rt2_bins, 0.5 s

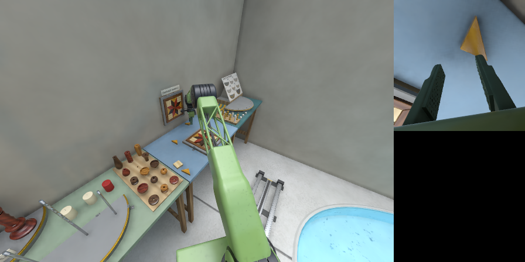R 1110 3 36, 2 1 -100, 100 0 2, 47. Base. Head -12 36. Camera 26 176 721, 79 -17 -58, -21 -98 0

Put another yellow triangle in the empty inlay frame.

0 128 128 122 126 130 142 139 128 128 128 128 128
